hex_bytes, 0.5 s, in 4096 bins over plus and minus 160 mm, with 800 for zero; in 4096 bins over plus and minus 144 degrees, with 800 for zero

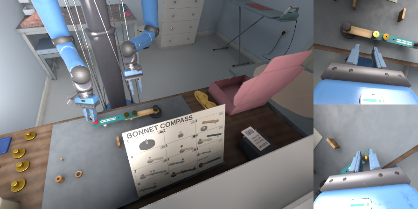R -300 587 412, 4 93 -37, -98 11 18, 23. L -88 546 575, 18 87 -46, -93 0 -37, 38. Base. Camera 689, 3 75 66, 100 -4 0

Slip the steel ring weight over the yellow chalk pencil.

7D47AE7F87BD8317E0DB0800800800800800800992800800800
